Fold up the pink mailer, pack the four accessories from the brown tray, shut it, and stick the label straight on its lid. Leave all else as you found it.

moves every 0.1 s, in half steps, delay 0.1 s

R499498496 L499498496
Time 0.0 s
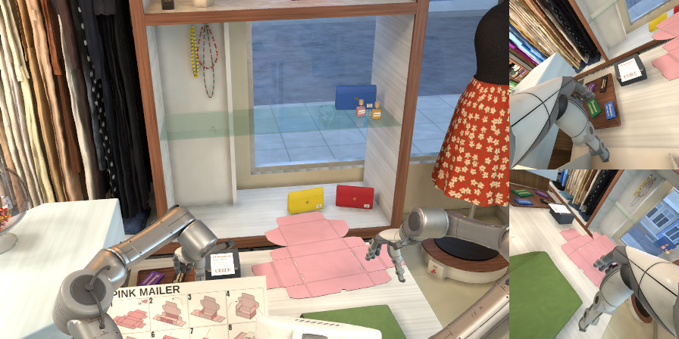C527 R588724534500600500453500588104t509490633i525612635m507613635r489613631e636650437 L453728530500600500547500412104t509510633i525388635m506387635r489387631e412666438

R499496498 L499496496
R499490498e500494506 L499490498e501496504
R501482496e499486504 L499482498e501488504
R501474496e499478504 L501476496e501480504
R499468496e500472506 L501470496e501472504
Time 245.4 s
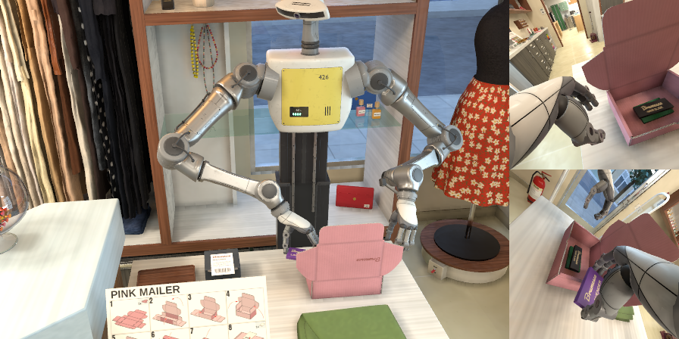C527 R536747588499598479597496475079t511504634i525599635m507599635r488594632e430670626 L611746597466594498486497599049t513482634i525416635m507416635r488415632e681696692

R603508508500470500500t501537496m500487499
R602510506499472498500t501536496
R595516504499474498500t501536496
R570538505500480500500t501537495
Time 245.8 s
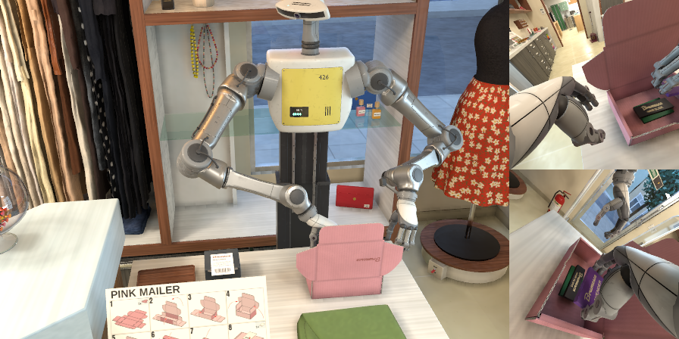C527 R559750589503598479600496496079t511504634i525599635m507599635r488594632e449671613 L611747597466594498486497599049t513482634i525416635m507416635r488415632e681696692

R544562503500486500500t501538495m499486499
R520568503t501539495i498476499
R503560503t501539495
R496542501t501538495
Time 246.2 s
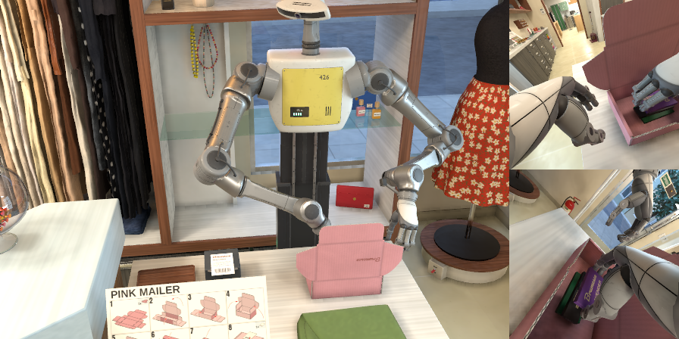C527 R569763589504598480600497505079t511504634i525599635m507599635r488594632e463676609 L611747597465594498486497599049t513482634i525416635m507416635r488415632e681696692

R495524504t501538495
R497510503t501539495
Rt501539495
R498498501t501538495
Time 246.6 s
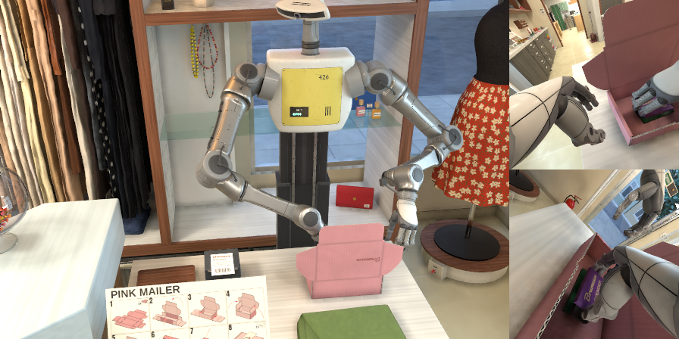C527 R568769589505598480600496505079t511504634i525599635m507599635r488594632e464681612 L611746597465594498486497599049t513482634i525416635m507416635r488415632e681696692

Rt501539495
Rt501539495
Rt501539495
R497498503t501539495
R495498504t501539495
Rt501539495
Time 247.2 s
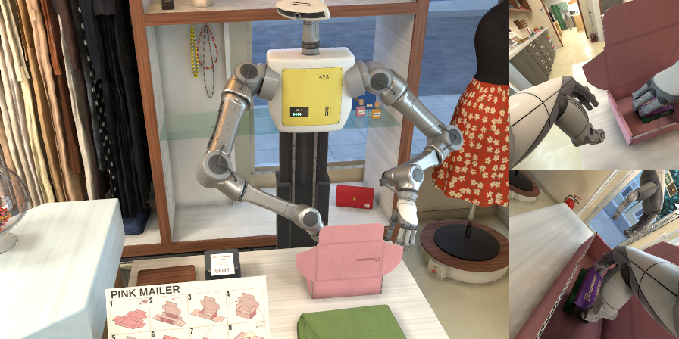C527 R568768589505598480600496505079t511504634i525599635m507599635r488594632e464681612 L611747597465594498486497599049t513482634i525416635m507416635r488415632e681696692

Rt501539495
Rt501539495
Rt501539495
Rt500520500i499488501m500493500
Rt500500499i500499500m500499500
Rt500499500i500501500m500501500r500501500
hold
Rt500500501i500501500m500501500r500502500
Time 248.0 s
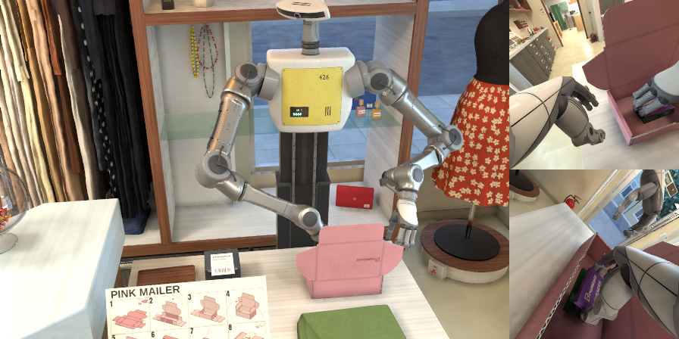C527 R568768589505598480600496505082t511502633i525600635m507600636r488594632e463681612 L611747597465594498486497599049t513482634i525416635m507416635r488415632e681696692

Ri500501500m500501500r500502500
Rt499496500i500505500m500505500r500506500
Rt499492499i500507500m500507500r500510500
Rt499495500i500505500r500509500
